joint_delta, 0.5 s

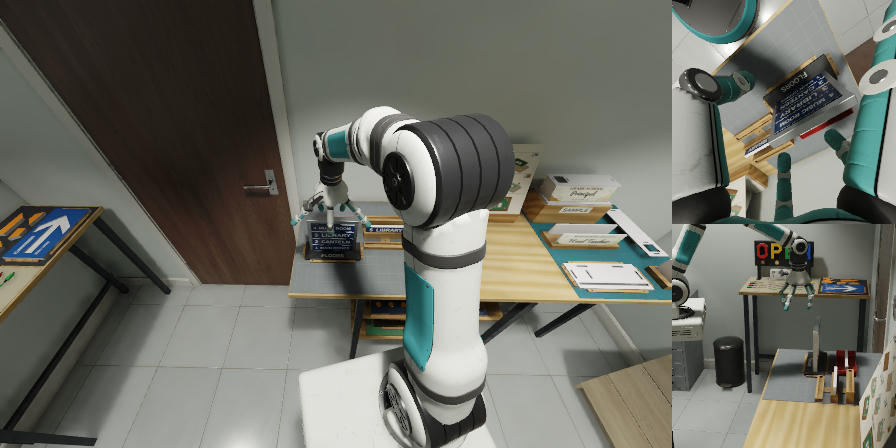R joints -6 18 103 1 59 20, 571 55 290, 0 1 -100, 97 -25 0, 100, tips 0 -58 147, 112 -37 130, 34 47 147, -34 47 147, -112 -36 129. Torso joints 827. Camera 20 169 871, 66 -15 -73, -23 -97 0

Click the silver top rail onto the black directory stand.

R500501499500501500541t500479500i500500500m513518500r487518500l500500500
